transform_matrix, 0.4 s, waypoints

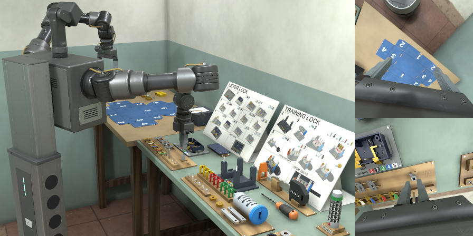R 379 -388 875, 0 0 -100, -43 -90 0, 18. L 562 292 1088, 0 0 -100, 0 100 0, 110. Base. Camera -1047 -1542 1609, 73 61 -31, 64 -77 0
right matrix: 0.905 -0.426 -0.003 0.379 -0.426 -0.905 -0.001 -0.388 -0.002 0.002 -1.000 0.875; gripper: 0.018
left matrix: -1.000 0.000 -0.001 0.562 0.000 1.000 0.000 0.292 0.001 0.000 -1.000 1.088; gripper: 0.110
base: 0.000 0.000 0.000

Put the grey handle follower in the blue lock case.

right matrix: 0.905 -0.426 -0.002 0.379 -0.426 -0.905 -0.001 -0.388 -0.002 0.001 -1.000 0.862
left matrix: -1.000 0.000 -0.001 0.561 0.000 1.000 0.000 0.293 0.001 0.000 -1.000 1.089
